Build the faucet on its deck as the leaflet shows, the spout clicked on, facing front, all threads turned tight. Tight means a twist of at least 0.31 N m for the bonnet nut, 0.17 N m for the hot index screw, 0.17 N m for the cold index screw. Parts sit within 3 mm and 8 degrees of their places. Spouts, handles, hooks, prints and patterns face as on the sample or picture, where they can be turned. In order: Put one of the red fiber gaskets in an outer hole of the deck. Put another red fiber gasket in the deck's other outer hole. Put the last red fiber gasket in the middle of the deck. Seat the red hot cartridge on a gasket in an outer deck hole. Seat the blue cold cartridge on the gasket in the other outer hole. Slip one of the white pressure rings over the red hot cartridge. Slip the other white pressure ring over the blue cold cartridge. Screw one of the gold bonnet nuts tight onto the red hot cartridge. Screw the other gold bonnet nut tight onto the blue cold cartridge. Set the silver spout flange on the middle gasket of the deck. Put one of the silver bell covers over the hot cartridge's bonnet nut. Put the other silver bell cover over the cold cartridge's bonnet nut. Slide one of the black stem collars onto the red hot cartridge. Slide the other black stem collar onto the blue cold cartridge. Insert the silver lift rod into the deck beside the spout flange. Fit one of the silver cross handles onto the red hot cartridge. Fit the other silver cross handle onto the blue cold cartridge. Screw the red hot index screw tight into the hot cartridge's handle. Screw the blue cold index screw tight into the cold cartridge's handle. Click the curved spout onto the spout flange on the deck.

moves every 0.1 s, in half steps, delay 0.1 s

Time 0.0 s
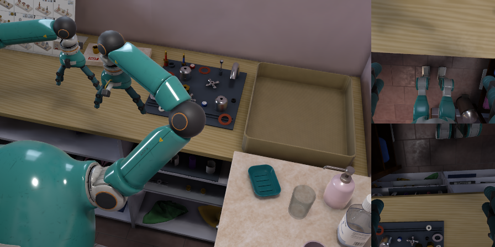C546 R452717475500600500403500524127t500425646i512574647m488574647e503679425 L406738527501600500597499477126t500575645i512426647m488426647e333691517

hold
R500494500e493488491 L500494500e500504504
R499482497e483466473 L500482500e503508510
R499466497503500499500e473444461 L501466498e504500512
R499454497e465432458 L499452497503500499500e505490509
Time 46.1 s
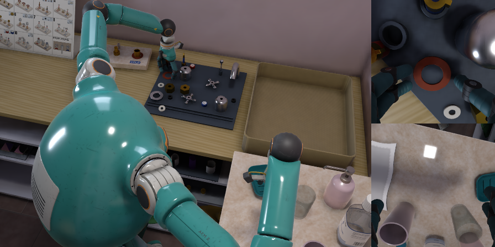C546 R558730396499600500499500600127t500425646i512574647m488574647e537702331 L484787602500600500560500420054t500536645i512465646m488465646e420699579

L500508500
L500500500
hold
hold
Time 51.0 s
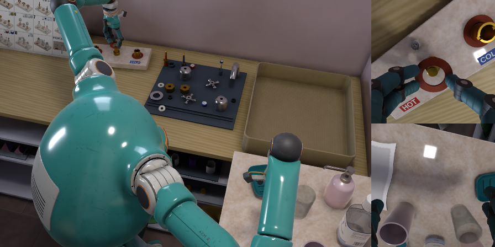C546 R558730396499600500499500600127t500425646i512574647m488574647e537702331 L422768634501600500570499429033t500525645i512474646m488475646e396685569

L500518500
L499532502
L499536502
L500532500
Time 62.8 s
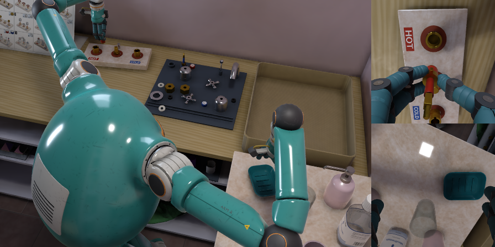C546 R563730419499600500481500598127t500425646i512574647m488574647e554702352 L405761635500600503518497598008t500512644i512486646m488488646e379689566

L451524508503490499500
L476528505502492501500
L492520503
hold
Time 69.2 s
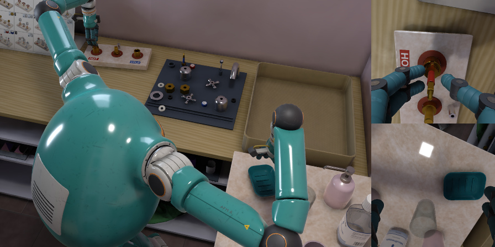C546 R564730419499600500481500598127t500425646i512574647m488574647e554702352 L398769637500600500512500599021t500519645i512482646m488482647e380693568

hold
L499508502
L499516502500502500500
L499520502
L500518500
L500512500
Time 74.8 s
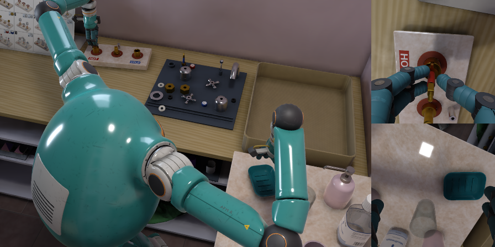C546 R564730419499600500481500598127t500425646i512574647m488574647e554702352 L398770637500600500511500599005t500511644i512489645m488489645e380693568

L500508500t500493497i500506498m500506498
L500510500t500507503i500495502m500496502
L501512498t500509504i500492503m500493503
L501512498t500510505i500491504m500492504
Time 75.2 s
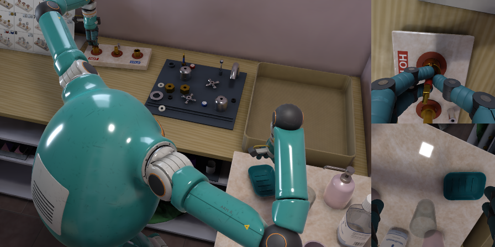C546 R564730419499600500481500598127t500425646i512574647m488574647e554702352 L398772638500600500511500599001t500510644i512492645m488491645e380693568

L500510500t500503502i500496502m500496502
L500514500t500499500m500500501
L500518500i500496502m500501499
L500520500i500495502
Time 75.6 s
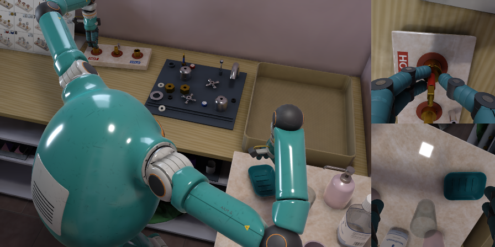C546 R564730419499600500481499598127t500425646i512574647m488574647e554702352 L398773637499600500511500599009t500515646i512490645m488486647e381694568

L502524501t500499499i500494503m500501499
L501528503
L501530503i500493505
L501534503
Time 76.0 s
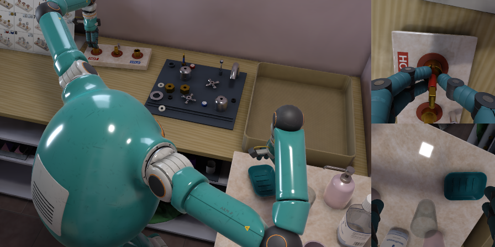C546 R564730418499600500481499598127t500425646i512574647m488574647e554702352 L398773637499600500511500599009t500514646i512490643m488487646e381694569

L501538503t500498499i500493504
L501542503t500494498i500497503m500504499
L500506506500500500500i500497503
L501504503498502499500
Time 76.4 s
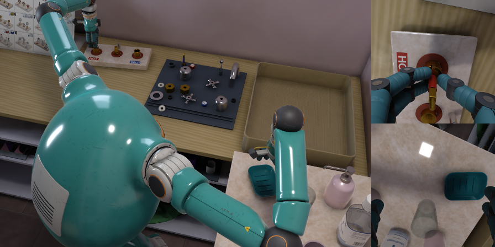C546 R564731419499600500481499598127t500425646i512574647m488574647e554702352 L398773637499600500510500599006t500512645i512490643m488489646e381694569

hold
R500500500 Lt500497499i500499502m500503499
L500508500t500496498i500500501m500504498
Lt500495498i500500501m500504498
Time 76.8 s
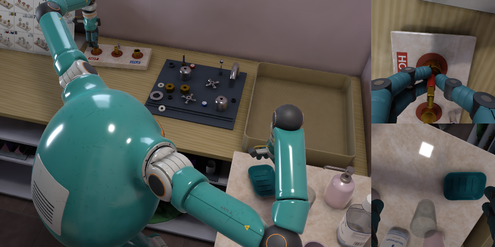C546 R564730419499600500481500598127t500425646i512574647m488574647e554702352 L398773638499600500511500599003t500510644i512490643m488489646e381694569

Li500501501
L502502501t500498499m500502499
L502494501t500501500i500499500m500499500
L500492500t500503500i500497500m500498500
Lt500504500i500496499m500496500
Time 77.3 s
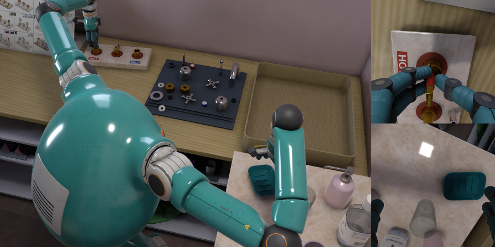C546 R564730419499600500481500598127t500425646i512574647m488574647e554702352 L398772638499600500511500599005t500511644i512490644m488489646e380694568

L501498498t500504500i500497500m500496500
Lt500504501i500498502m500496501
L500498500i500498503
L499480502t500503501i500498502
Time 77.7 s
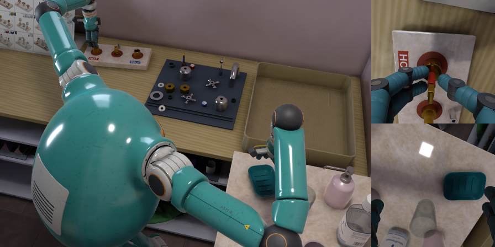C546 R564730419499600500481500598127t500425646i512574647m488574647e554702352 L398772637500600500511500599013t500515645i512486645m488485646e380693568

L500456500i500498501
L507430499m500499500
L519414497500502500500t500503501i500496501m500497500
L552430489500510500500t500508500i500491500m500492500
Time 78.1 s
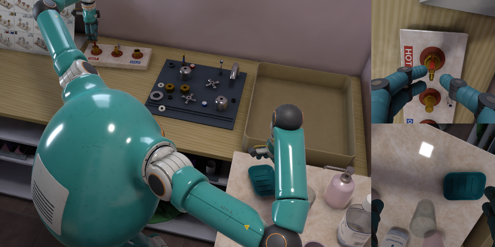C546 R563730419499600500481500598127t500425646i512574647m488574647e554702352 L400758637500600500512500599017t500518645i512484646m488484647e379689567

L590458481500518500500i500492500
L616482476500526500500
L620494476502530501500t500502500
L621500474502534501500
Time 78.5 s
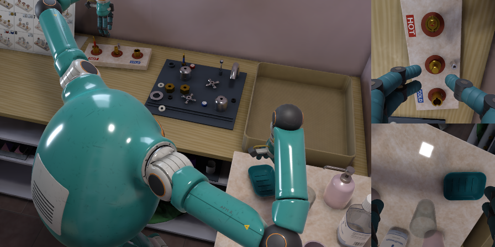C546 R564730419499600500481500598127t500425646i512574647m488574647e554702352 L422752632499600501529499596031t500525645i512476646m488477647e383691569

L619500473501536498500
L618500475501538498500
L618500475503538499500e560522529
L621500474502540501500e568518524
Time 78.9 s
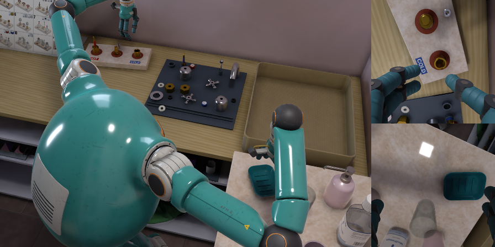C546 R564730419499600500481500598127t500425646i512574647m488574647e554702352 L448752627500600502554498584032t500525645i512476646m488476647e394696575

L621500474502540501500
L620500476502540501500
L618500475503540499500
L618502475503540499500
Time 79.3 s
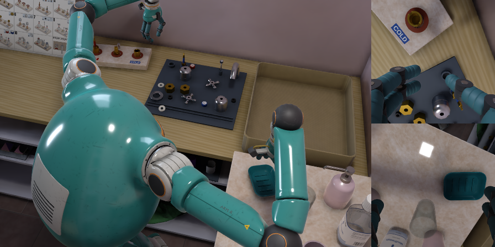C546 R564730419499600500481500598127t500425646i512574647m488574647e554702352 L475752622501600503577498563032t500525645i512476646m488476647e413700579

L616504474502538501500
L607516477502534501500
L593534480502532501500
L559544487502530501500
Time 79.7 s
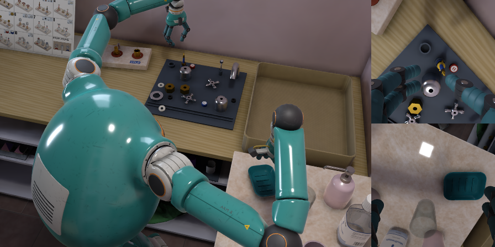C546 R564730419499600500481500598127t500425646i512574647m488574647e554702352 L498756617501600504591498541032t500525645i512476646m488476647e433704578

L526544494503526499500
L505530498503516499500
L500514500
hold
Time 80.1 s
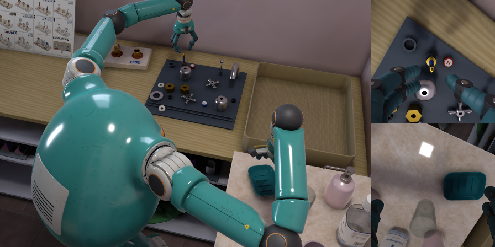C546 R563730419499600500481500598127t500425646i512574647m488574647e554702352 L501762616501600505596497528032t500525645i512476646m488476647e435707578

hold
L499518502
L499536502500498500500
L500548500
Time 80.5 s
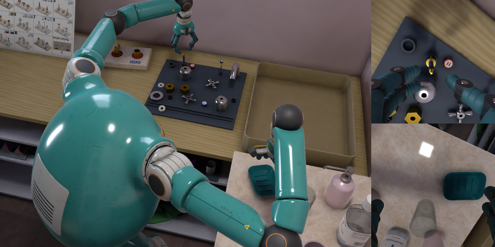C546 R564730419499600500481500598127t500425646i512574647m488574647e554702352 L501765616501600505596497529032t500525645i512476646m488476647e435708578

L500552500500498500500
L500556500
L500554500498498499500
L500546500
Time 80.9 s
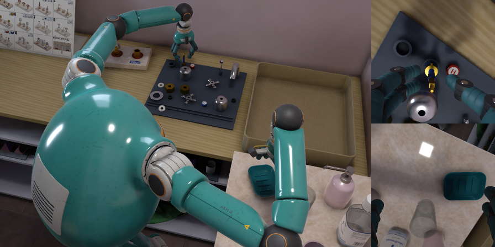C546 R564730419499600500481500598127t500425646i512574647m488574647e554702352 L501778616501600505595498530032t500525645i512476646m488476647e436714578

L502536501
L500520500
hold
hold
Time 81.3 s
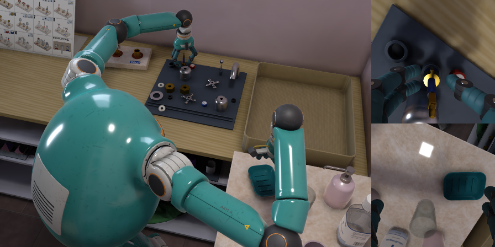C546 R564730419499600500481500598127t500425646i512574647m488574647e554702352 L501783616501600505595498531032t500525645i512476646m488476647e436717577

hold
Lt500496500i500504500m500504500
Lm500505500
Lt500496500i500504500m500505500
Lt500496500i500504500m500505500
Lt500496500i500504500m500505500
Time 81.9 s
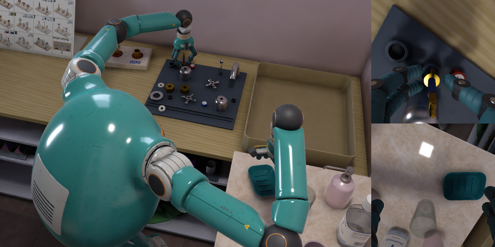C546 R564730419499600500481500598127t500425646i512574647m488574647e554702352 L501783616501600505595498531023t500521645i512480646m488481647e436717577

Lt500496500i500504500m500505500
Lt500496500i500504500m500505500
Lt500496500i500504500m500505500
Lt500501500i500504500m500501500
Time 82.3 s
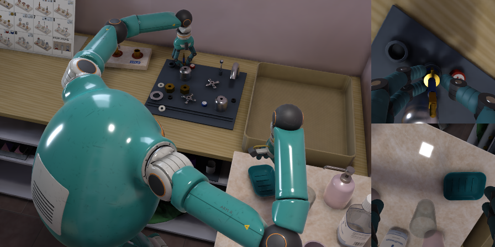C546 R564730419499600500481500598127t500425646i512574647m488574647e554702352 L501783616501600505595498531015t500517645i512484646m488486647e436717577

Lt500501500i500504500
Lt500495498i500503499m500505498
Lt500483493i500509496m500513495
Lt500477490i500514494m500517493
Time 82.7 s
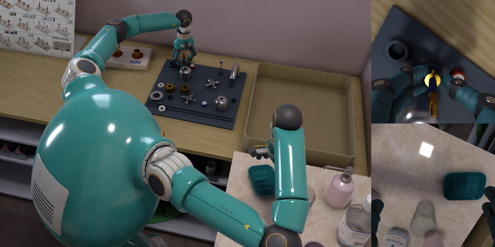C546 R564730419499600500481500598127t500425646i512574647m488574647e554702352 L501783616501600505595498531013t500517645i512487647m488487647e436717577

Li500514494
Lt500481491m500516493
Li500515493
hold
L501496498
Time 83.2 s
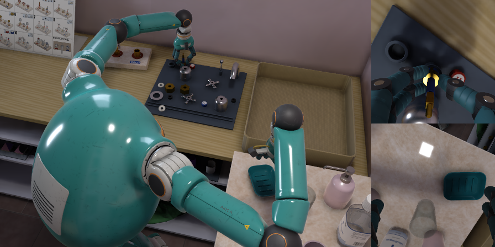C546 R564730419499600500481500598127t500425646i512574647m488574647e554702352 L501783616501600505595498531009t500514645i512487646m488488646e436717577

L500476500
L497448501500498500500
L483422504501484498500
L461412510500468500500t500480490i500516493m500517492
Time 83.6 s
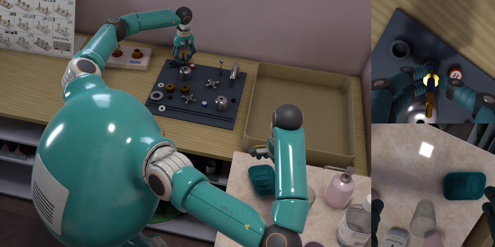C546 R564730419499600500481500598127t500425646i512574647m488574647e554702352 L501775616501600505595497532009t500514645i512487646m488488646e434712578

L431422521499456502500t500478488i500518491m500519491
L404444528497448501500t500475487i500520491m500521490
L388466532498444499500t500474486i500521490m500522490
L382482534500442500500m500522489
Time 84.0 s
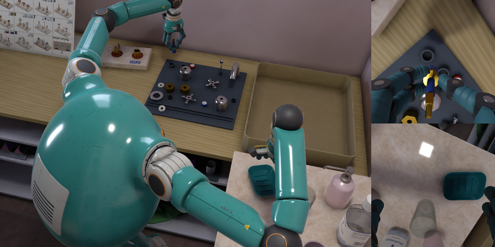C546 R564730419499600500481500598127t500425646i512574647m488574647e554702352 L487761620500600505581497558009t500513644i512487646m488488646e424706579

L381492533500442500500
L383498532497442501500
L390508531497444501500
L406518529499446502500
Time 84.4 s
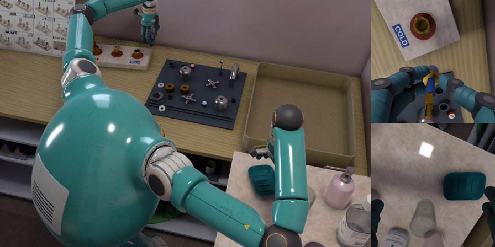C546 R564730419499600500481500598127t500425646i512574647m488574647e554702352 L459759628498600503544498590008t500513644i512487646m488488646e402701577

L439530518502452501500
L470536509502462501500
L490524503499478502500
L498508499
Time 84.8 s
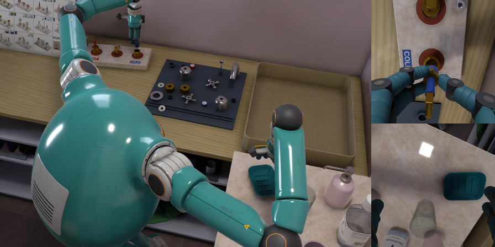C546 R563730419499600500481500598127t500425646i512574647m488574647e554702352 L447765631496600503513497599008t500513644i512487646m488488646e397702576

hold
hold
L499508502496502498500
L500516504491504496500
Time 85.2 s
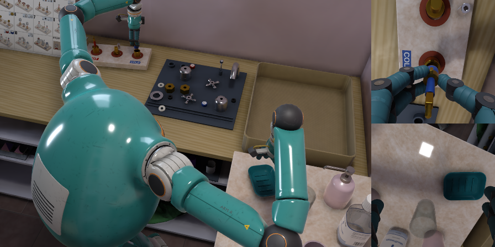C546 R564730419499600500481500598127t500425646i512574647m488574647e554702352 L447766631496600503511498599008t500513644i512487646m488488646e398702577

L501514503493504497500
hold
hold
hold
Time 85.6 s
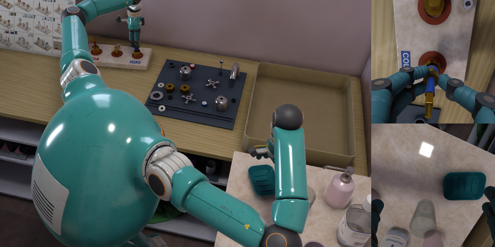C546 R564730419499600500481500598127t500425646i512574647m488574647e554702352 L447768632498600499513502599008t500513644i512487646m488488646e399704577

hold
hold
L501502498
L501506498
L500508500
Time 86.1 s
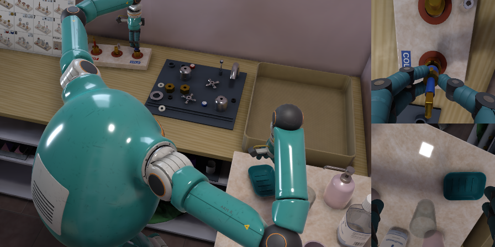C546 R564730419499600500481500598127t500425646i512574647m488574647e554702352 L447769631498600499513502599008t500513644i512487646m488488646e399704577

L500510500e504496502
L500510500
L500508500
L500510500
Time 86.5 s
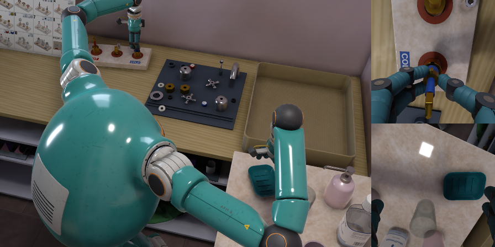C546 R564730419499600500481500598127t500425646i512574647m488574647e554702352 L447771632498600499513502599008t500513644i512487646m488488646e399704577

L500510500
L500512500
L500512500
L500512500t500477488i500520490m500520491
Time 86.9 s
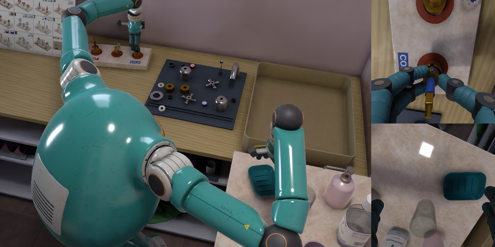C546 R564730419499600500481500598127t500425646i512574647m488574647e554702352 L447773632498600499513502599008t500513644i512487646m488488646e400705577

L500510500t500483492i500516493m500515494
L500508500
Lt500480490i500518492m500517493
Lt500477488i500520490m500519491
Lt500474486i500522489m500521490
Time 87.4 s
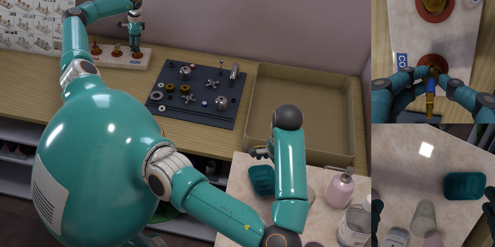C546 R563730419499600500481500598127t500425646i512574647m488574647e554702352 L447774632498600499513502599008t500513645i512487646m488489646e400705577

hold
L499500502
hold
hold
hold
L500500500500500500500
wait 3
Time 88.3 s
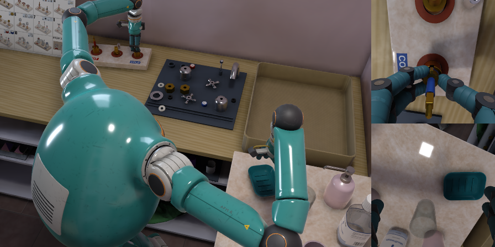C546 R564730419499600500481500598127t500425646i512574647m488574647e554702352 L447774632498600498514502599008t500513645i512487646m488489646e400705577

Lt500482491i500516493m500515494
L500504500t500494498i500505499m500505499
L500506500t500501500i500499500m500499500
Lt500502500i500498500m500498500
hold
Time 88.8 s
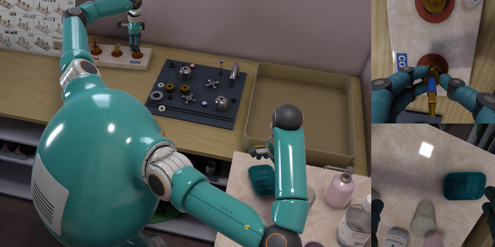C546 R564730419499600500481500598127t500425646i512574647m488574647e554702352 L447774632498600498514502599012t500516645i512486646m488488646e400705577

hold
hold
Lt500499499m500498501
L498502499500500500500i500499500m500497501
L498494499501498498500t500498499
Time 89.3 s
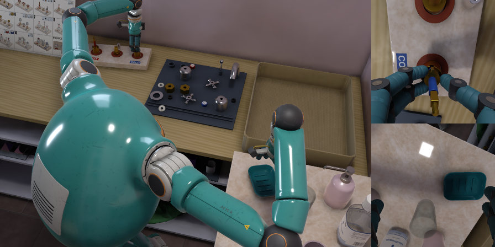C546 R564730419499600500481500598127t500425646i512574647m488574647e554702352 L447774632498600498514502599013t500517645i512486646m488488645e400705577

L498484499i500499500m500497501
L498476499503498497500
L501478498m500501500
L501488498t500500501m500499500
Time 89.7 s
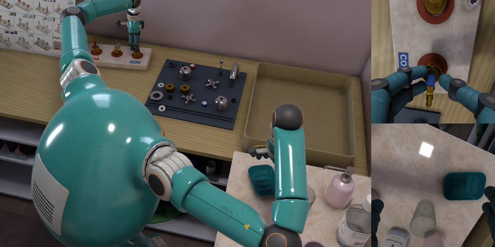C546 R564730419499600500481500598127t500425646i512574647m488574647e554702352 L446771632500600500512500599013t500515644i512485646m488485646e398703577

Lt500501501i500499501
Lt500502501m500498500
hold
Lt500503500i500498500m500497500
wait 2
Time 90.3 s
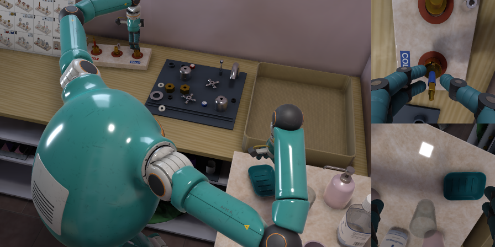C546 R564730419499600500481500598127t500425646i512574647m488574647e554702352 L447770631500600500512500599019t500519645i512482647m488482646e398703577

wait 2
L501508503
L501516503
L501520503501498498500
L499518502
